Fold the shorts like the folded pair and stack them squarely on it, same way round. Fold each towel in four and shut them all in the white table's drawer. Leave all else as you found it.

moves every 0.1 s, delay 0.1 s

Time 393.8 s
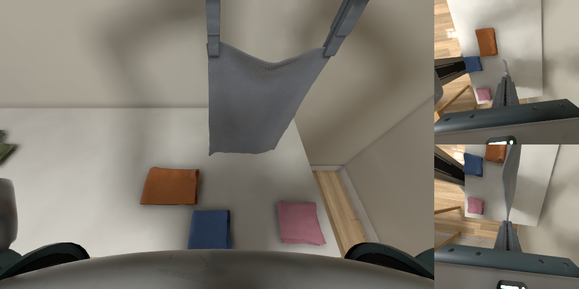C556 R566555344499600500500500600003e635503295 L501555344500600500499500600003e420507325 E500555

R501501468 L497504469
R501502463e512500485 L497505463
R501503459 L497505460
R501503457 L497505457
R502503455 L497506455e495494495
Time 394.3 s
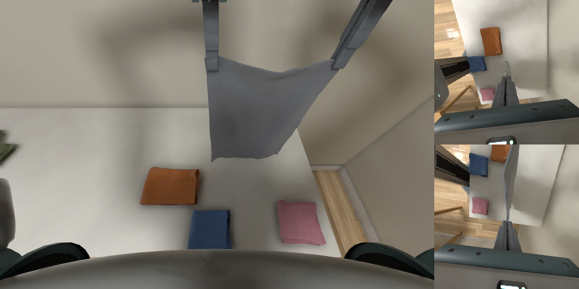C556 R567557331499600501499499600003e640504288 L501558331500600501499499600003e417506324 E500555

R502503455 L497506456e496493495
R501503456 L497506456e498492495
R500503459 L497505459e500493496
R499503463 L497504462
R499503468 L498503468
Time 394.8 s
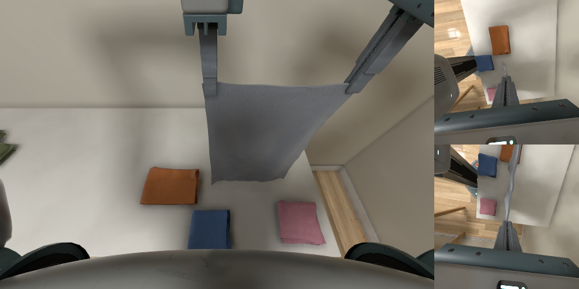C556 R568558314499600501499499600003e646505281 L500560313500600501499499600003e416502322 E500555

R499502473 L499502473
R499502480 L499502480
R499501486 L499501486
R499500491 L499500492
hold
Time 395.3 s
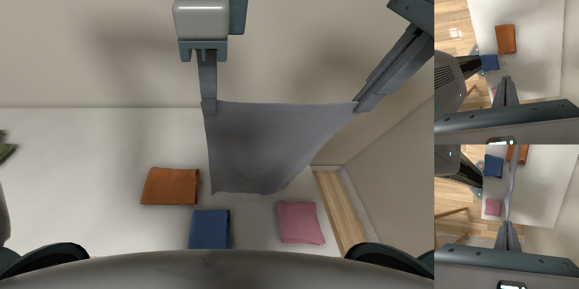C556 R568560305499600500500500600003e648505278 L500561305500600500499500600003e417500321 E500555

hold
hold
hold
hold
hold
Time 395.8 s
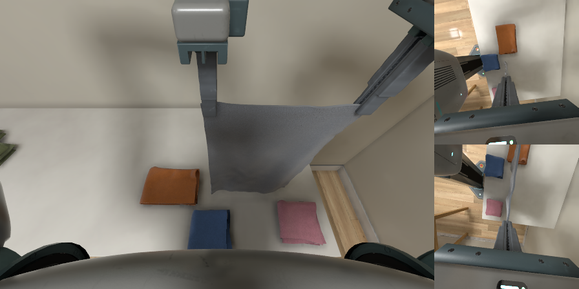C556 R568560304499600500499500600003e648505278 L500561304500600500499500600003e417500321 E500555

hold
hold
hold
hold
hold
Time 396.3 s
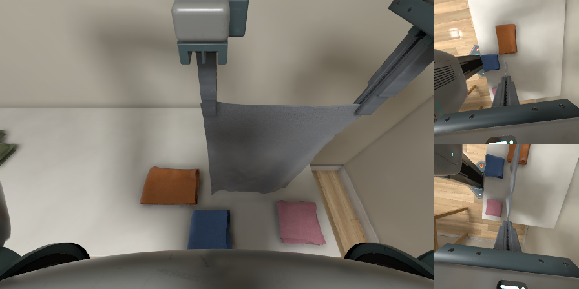C556 R568560304499600500499500600003e648505278 L500561304500600500499500600003e417500321 E500555

hold
hold
hold
hold
hold
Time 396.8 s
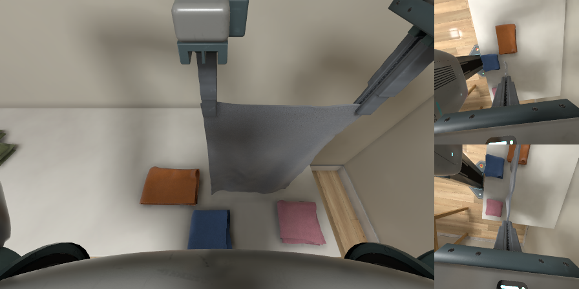C556 R568560304499600500499500600003e648505278 L500561304500600500499500600003e417500321 E500555

hold
hold
hold
R499510503e499502503 L499511502
R499521508 L498522507
R497527517 L496528516
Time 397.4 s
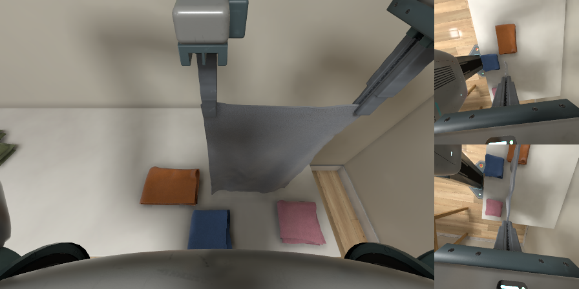C556 R568562305499600500499500600003e648506279 L500564305500600500499500600003e417502322 E500555

R495524526 L495525525
R494519532 L494520532
R494515535e490505521 L494516535
R495513536e489504520 L494514536
R497513536 L496513536
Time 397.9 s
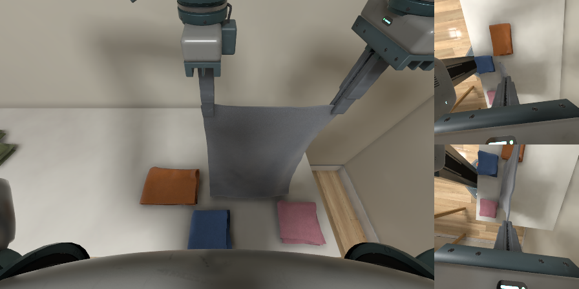C556 R567571318499600499499501600003e645509286 L499573317500600499500501600003e414511326 E500555

R497513535 L497514535e497516506
R498515535 L498515535e498515506
R498516534 L498516534
R499518533 L498518533
R499520531 L498521531
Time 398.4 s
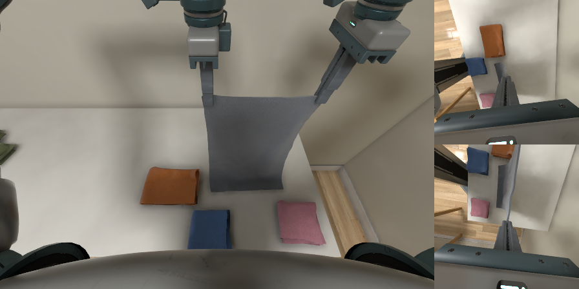C556 R566578333499600499499501600003e641512293 L498580332500600500499500600003e413518328 E500555

R499523530 L499523530
R499525529 L499525529
R499524527e490510517 L500524527
R499518518 L499518519
R499509510
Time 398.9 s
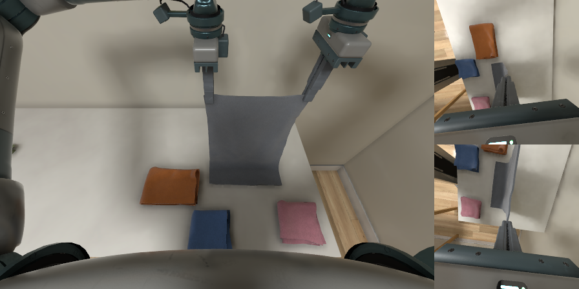C556 R566588344499600499499501600003e638517299 L498590344500600500500500600003e414526331 E500555

hold
L499499498
hold
hold
hold
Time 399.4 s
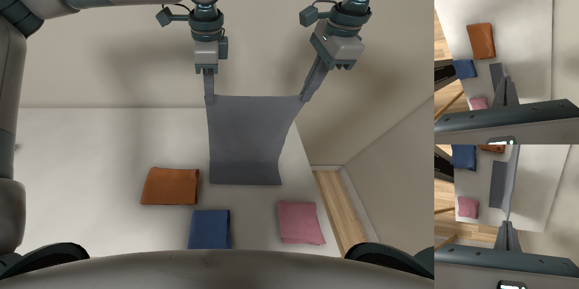C556 R566588345499600500499500600003e638517300 L498590345500600500500500600003e414526332 E500555

hold
L499500499
hold
hold
hold
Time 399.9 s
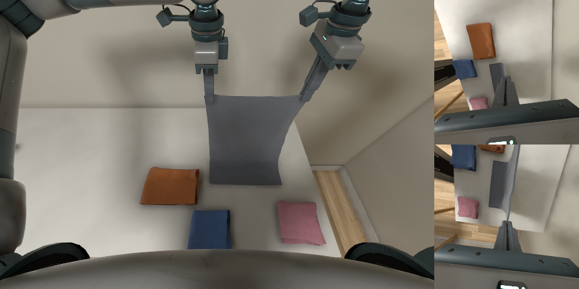C556 R566588345499600500499500600003e638517300 L498591345500600500499500600003e414526332 E500555

hold
hold
hold
hold
hold
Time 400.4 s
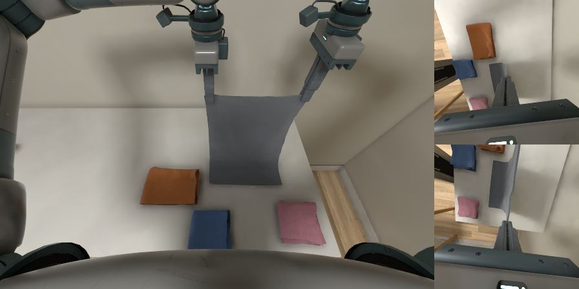C556 R566588345499600500499500600003e638517300 L498591345500600500499500600003e414526331 E500555

hold
hold
hold
hold
hold
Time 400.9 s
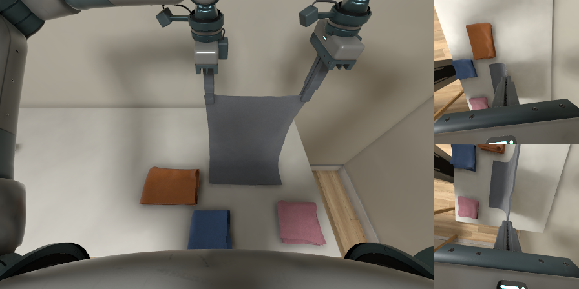C556 R566588345499600500499500600003e638517300 L498591345500600500499500600003e414526331 E500555

hold
hold
hold
hold
hold
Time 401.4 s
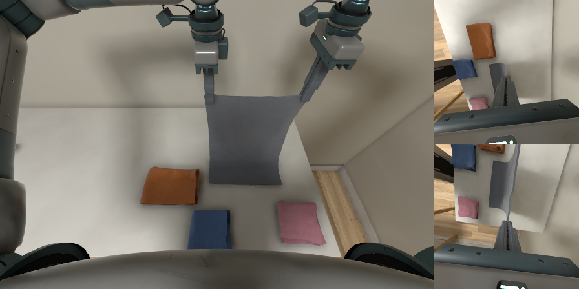C556 R566588345499600500499500600003e638517300 L498591345500600500499500600003e414526331 E500555

hold
hold
hold
hold
hold
hold
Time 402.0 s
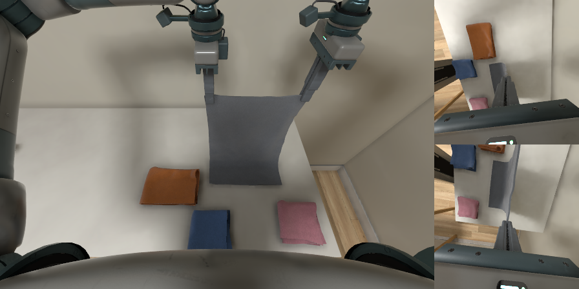C556 R566588345499600500499500600003e638517300 L498591345500600500499500600003e414526331 E500555

hold
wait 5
R500508511501500500500 L500509512501500500500
R501518524502500499500 L501519525502500500500
R502527534503500499500 L502528535503500500500e508518507
R502531537503500499500 L502531538503500500500
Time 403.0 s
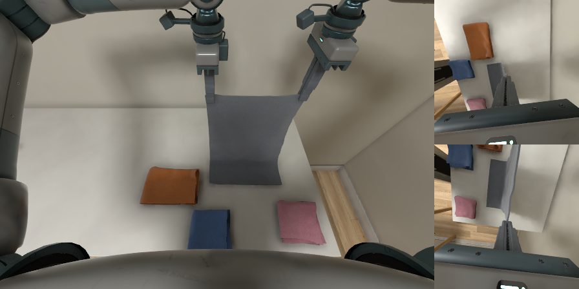C556 R566593352500600501500499600003e637519304 L498595352500600501500499600003e415530333 E500555

R502532536504500500500 L502532538504500500500
R502532535505500500500 L501532536504500500500
R501533534505500500500 L501533535505500500500
R500534535504500500500e488517518 L500534535
R500535536504500500500 L499535537504500500500
